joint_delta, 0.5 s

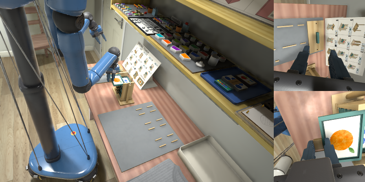R joints -36 2 107 3 -109 -50, 364 7 189, -3 3 -100, 100 -5 -3, 25. L joints 36 -6 132 19 -99 -132, 420 379 310, 53 0 -85, 82 -23 52, 46. Torso joints 840. Base. Camera -29 -920 954, 44 63 -64, 88 -44 17

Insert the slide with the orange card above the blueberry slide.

R557576407499515442494 L501499502501500499500 B500500500
